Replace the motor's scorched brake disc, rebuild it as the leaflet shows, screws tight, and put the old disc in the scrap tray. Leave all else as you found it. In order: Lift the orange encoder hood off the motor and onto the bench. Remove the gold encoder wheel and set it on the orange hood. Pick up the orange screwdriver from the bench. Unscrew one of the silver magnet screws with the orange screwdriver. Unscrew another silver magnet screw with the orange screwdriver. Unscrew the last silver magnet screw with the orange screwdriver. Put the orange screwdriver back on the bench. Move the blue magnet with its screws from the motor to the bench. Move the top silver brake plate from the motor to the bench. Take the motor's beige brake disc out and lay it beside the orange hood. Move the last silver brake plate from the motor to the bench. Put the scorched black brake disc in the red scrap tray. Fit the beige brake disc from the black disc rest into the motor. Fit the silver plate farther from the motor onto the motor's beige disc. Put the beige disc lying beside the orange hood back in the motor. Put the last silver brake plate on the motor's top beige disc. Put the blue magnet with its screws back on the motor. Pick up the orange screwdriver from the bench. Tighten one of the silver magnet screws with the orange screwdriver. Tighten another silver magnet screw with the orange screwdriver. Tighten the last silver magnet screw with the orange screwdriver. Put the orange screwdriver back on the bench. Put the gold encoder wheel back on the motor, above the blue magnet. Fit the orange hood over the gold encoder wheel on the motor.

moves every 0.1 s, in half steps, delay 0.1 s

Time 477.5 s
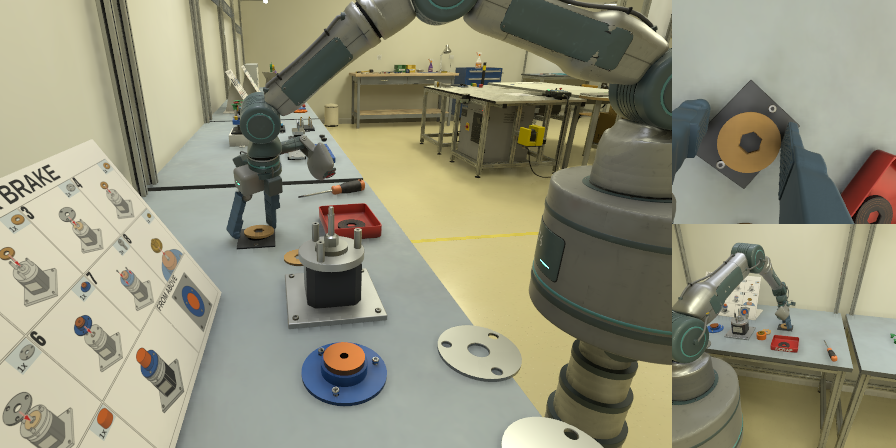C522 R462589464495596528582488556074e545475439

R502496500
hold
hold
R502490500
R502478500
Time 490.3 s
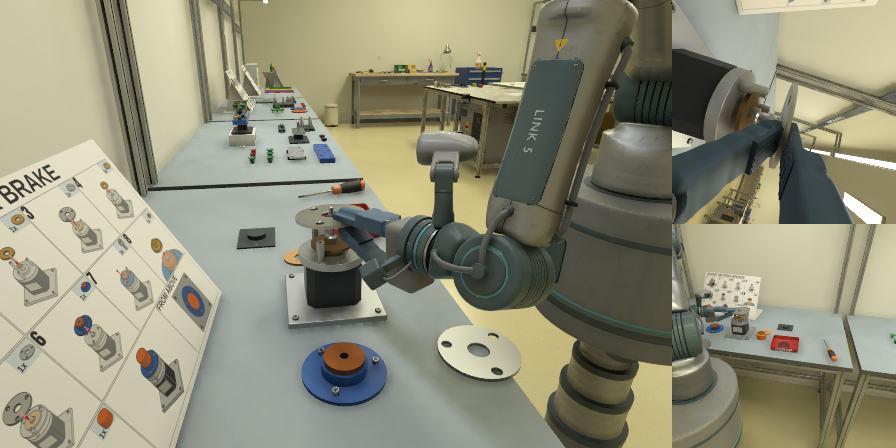C522 R502557391439509579494400507005e573466369

hold
hold
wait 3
R504494501
hold
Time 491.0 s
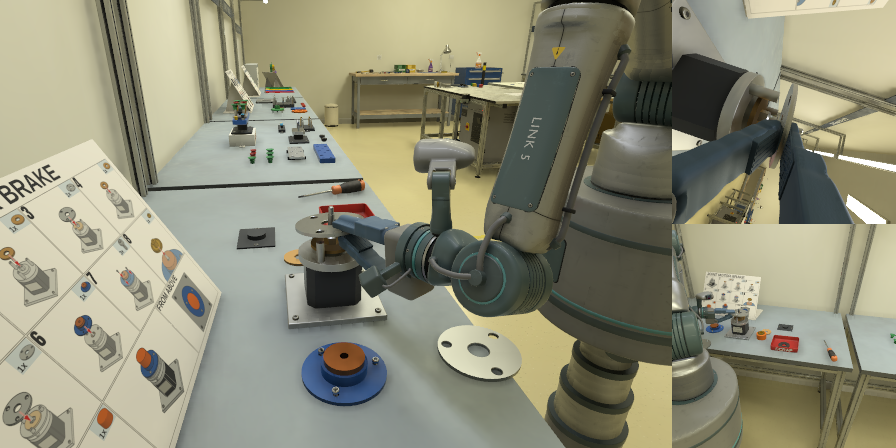C522 R502559391439511578493401508005e573466368

hold
hold
R502498502
R502500502502502500500
R500502502
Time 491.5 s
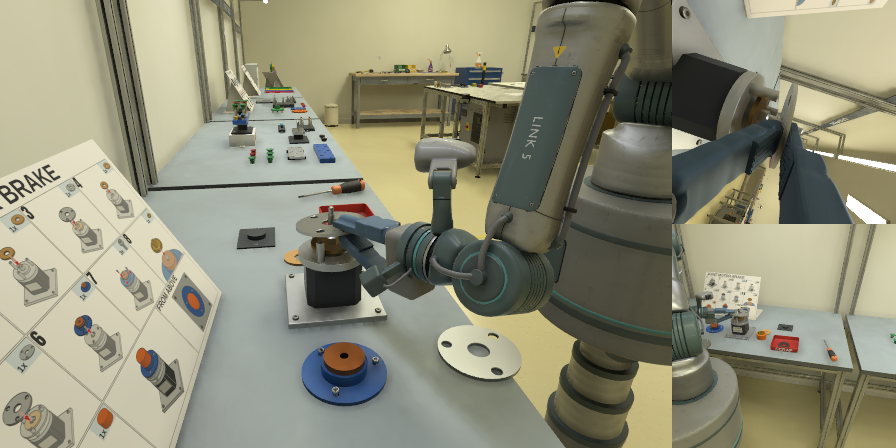C522 R503559391439511579493401508005e573466368

R500502502500502502500
R502502502
hold
R502500502
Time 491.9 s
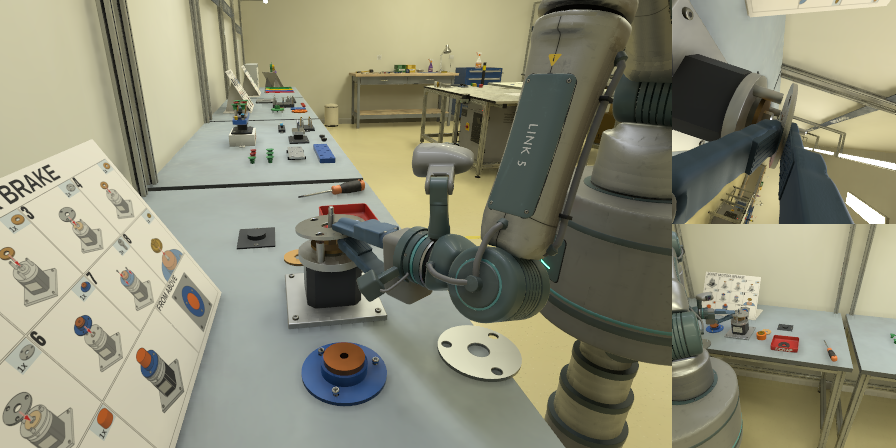C522 R502560391440510579494401508005e572468368

R504500501
R504498499
hold
R504498499
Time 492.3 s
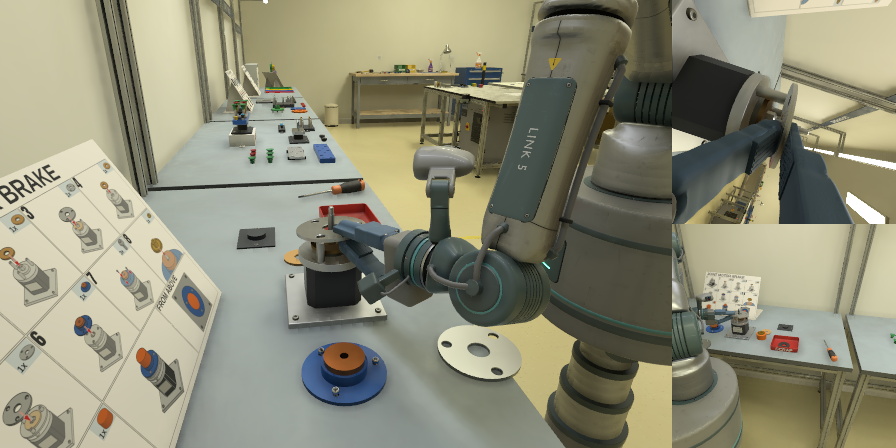C522 R502560391440510580494401508005e572468368

hold
R504498497
R504498497
R502500500
